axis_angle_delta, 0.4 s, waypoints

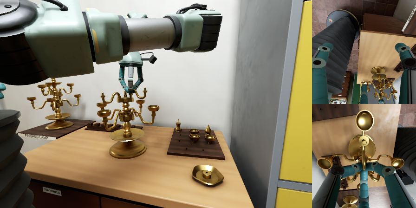R 346 -421 1152, -1 7 -100, -38 92 7, 3, tips 0 -10 145, 9 5 146, -7 4 144. L 429 73 1153, -14 -28 -95, 99 4 -15, 142, tips 0 82 147, 71 -41 147, -71 -41 147. Base. Camera -235 -348 1198, 94 -28 -18, -29 -96 -2

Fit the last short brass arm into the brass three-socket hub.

right position: 0.0 0.1 -1.1; gripper: 1.4; thumb: 0.0 1.9 -1.2; index: -2.4 -2.0 -2.2; middle: 2.0 -1.0 -1.5
left position: 0.0 0.0 0.0
base: 0.0 0.0 0.0
